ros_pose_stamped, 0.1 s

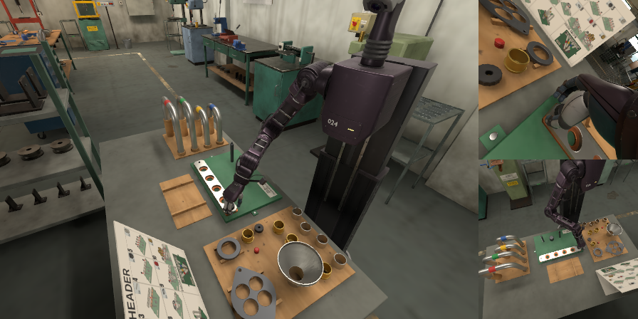R 403 -200 44, 0 0 -100, 100 9 0, 36, tips 12 15 104, 20 63 105, 5 63 106, -8 33 55, -18 33 50. Base. Camera 785 266 741, -53 -60 -60, -76 65 1
pose: {position: {x: 0.4027, y: -0.1996, z: 0.0442}, orientation: {x: -0.675, y: -0.738, z: 0.001, w: 0.002}}
gripper: {position: 0.0358}
thumb: {thumb_x: 0.0122, thumb_y: 0.0146, thumb_z: 0.1045}
index: {index_x: 0.0198, index_y: 0.0631, index_z: 0.1051}
middle: {middle_x: 0.0053, middle_y: 0.0630, middle_z: 0.1055}
ring: {ring_x: -0.0079, ring_y: 0.0334, ring_z: 0.0552}
little: {little_x: -0.0175, little_y: 0.0331, little_z: 0.0502}
base: {forward: 0.0000, left: 0.0000, turn_left: 0.000}

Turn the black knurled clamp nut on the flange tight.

pose: {position: {x: 0.3971, y: -0.2317, z: 0.0446}, orientation: {x: -0.665, y: -0.746, z: 0.000, w: 0.002}}
gripper: {position: 0.0346}
thumb: {thumb_x: 0.0127, thumb_y: 0.0155, thumb_z: 0.1044}
index: {index_x: 0.0204, index_y: 0.0635, index_z: 0.1057}
middle: {middle_x: 0.0052, middle_y: 0.0628, middle_z: 0.1055}
ring: {ring_x: -0.0079, ring_y: 0.0334, ring_z: 0.0554}
little: {little_x: -0.0173, little_y: 0.0331, little_z: 0.0503}
base: {forward: 0.0002, left: 0.0000, turn_left: 0.000}
